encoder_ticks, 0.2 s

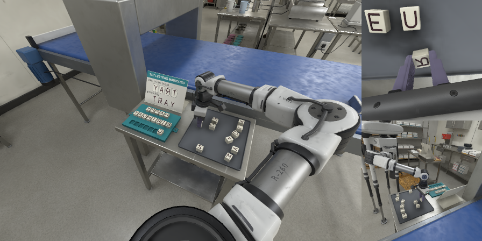R joints 56 105 -102 99 -77 75 145, 759 -75 27, 1 0 -100, -97 26 -1, 25. Torso joints 607. Base. Head 2 46. Camera 251 2 559, 70 2 -72, 3 -100 0
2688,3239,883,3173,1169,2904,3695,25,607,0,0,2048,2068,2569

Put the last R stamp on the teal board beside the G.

2689,3244,888,3173,1174,2909,3693,0,607,0,0,2048,2068,2569
